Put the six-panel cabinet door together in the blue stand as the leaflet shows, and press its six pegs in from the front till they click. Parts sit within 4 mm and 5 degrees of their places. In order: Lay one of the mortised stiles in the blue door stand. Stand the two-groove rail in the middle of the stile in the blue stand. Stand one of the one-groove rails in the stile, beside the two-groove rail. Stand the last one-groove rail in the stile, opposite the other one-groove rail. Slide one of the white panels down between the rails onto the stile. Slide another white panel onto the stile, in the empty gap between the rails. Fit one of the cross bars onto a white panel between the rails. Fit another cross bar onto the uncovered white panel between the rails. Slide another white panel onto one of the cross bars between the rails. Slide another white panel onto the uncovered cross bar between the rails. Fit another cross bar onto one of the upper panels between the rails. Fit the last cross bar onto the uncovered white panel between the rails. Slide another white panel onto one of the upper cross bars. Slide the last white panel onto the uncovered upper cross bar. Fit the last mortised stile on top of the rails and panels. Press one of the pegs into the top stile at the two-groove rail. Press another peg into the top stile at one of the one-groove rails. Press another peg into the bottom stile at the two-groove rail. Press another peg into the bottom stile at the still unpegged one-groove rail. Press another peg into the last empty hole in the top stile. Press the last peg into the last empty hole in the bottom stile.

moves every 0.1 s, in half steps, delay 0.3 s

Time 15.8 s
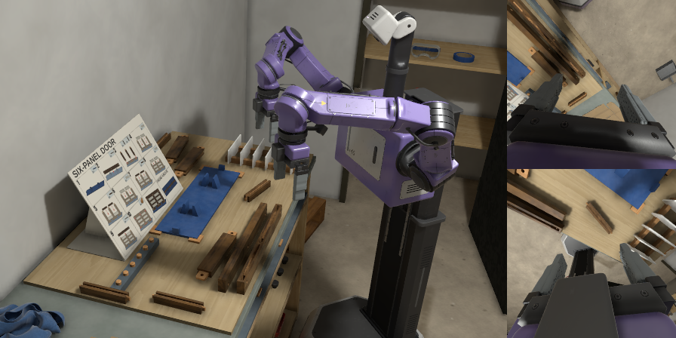C530 R519705669500600500459500591094e536653751 L531685555500600500541500409094e614641561

hold
R498500502 L498500502
hold
hold
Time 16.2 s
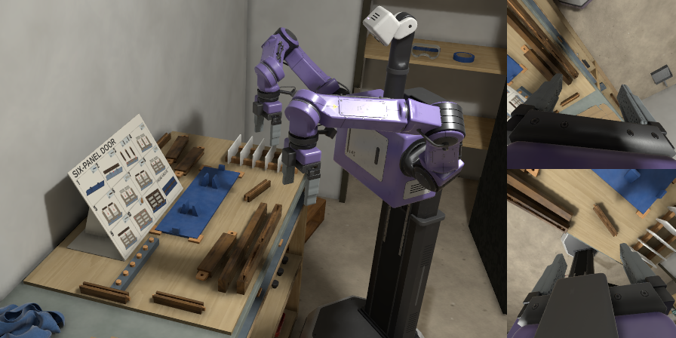C530 R519705664500600500455500589094e532653747 L536685551500600500545500411094e619641561

hold
R499510476500498500500
R498522447500492500460
R496538413500482500460
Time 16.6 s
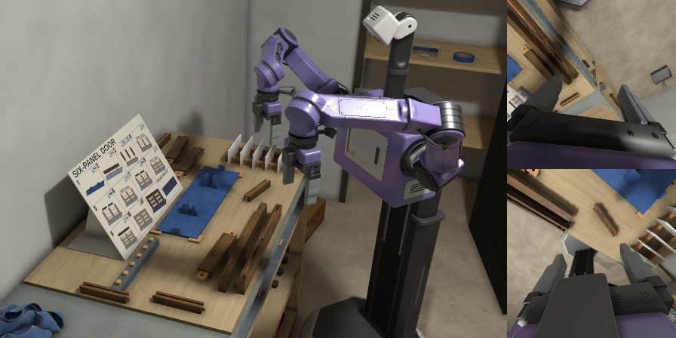C530 R519705664500600500455500589094e532653747 L536685551500600500545500411094e619641561

R495548391500472500464e458498398
R495556376500462500500e454510384
R495558373498458500500e456522378
R497558375498454500500e463532377
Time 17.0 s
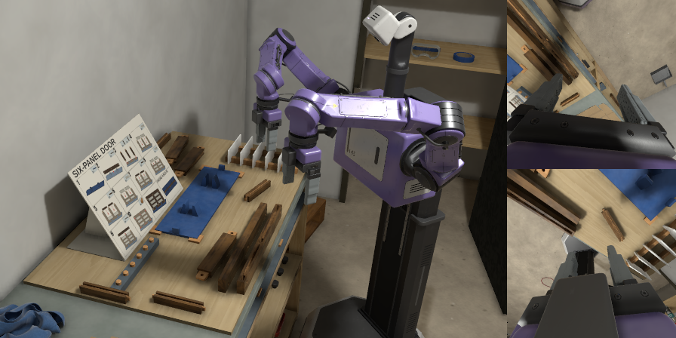C530 R519709654500600500449500586052e530652739 L536685551500600500545500411094e619641561

R497558375498452502500e470540380
R497560375498450502500e478548379
R495562374498450502500e486558379
R495566378498452500500
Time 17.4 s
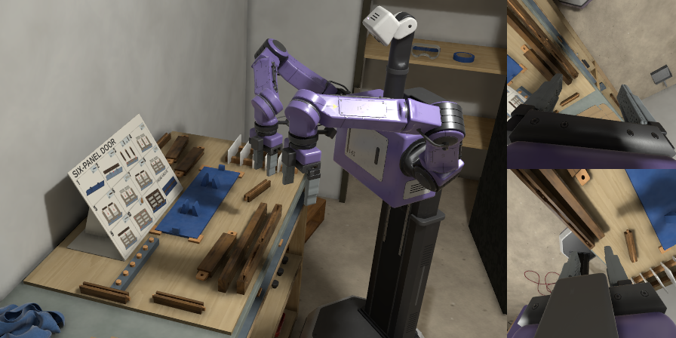C530 R518719632501600501429500570044e522654717 L536685551500600500545500411094e619641561

R496572385498456500500
R498584403496462502500
R499592425496470502500e505574426
R499586456
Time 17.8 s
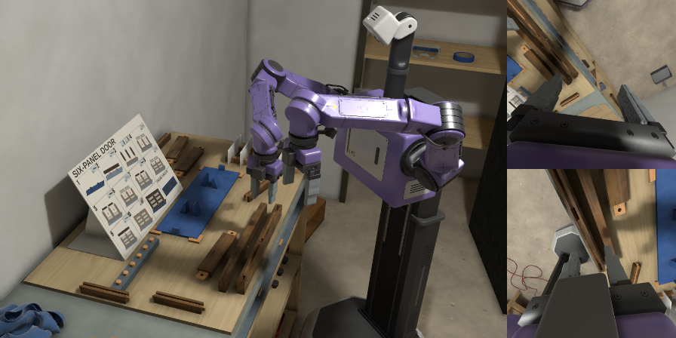C530 R517730609501600501411500545044e520664694 L536685551500600500545500411094e619641561

R498568480498492502500
R498540496
R500516500
hold
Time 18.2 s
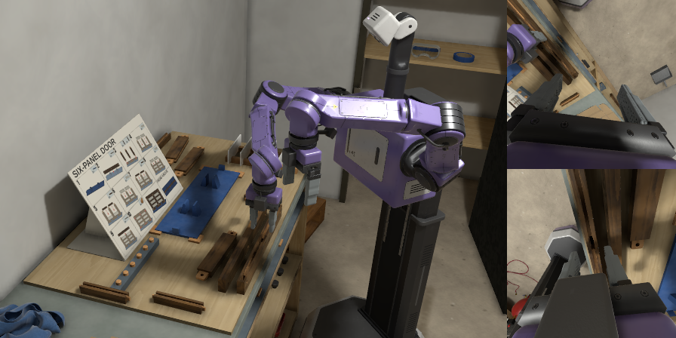C530 R517746597501600501405501530044e521677680 L536685551500600500545500411094e619641561

hold
hold
R498522500
R498542502
R500550502
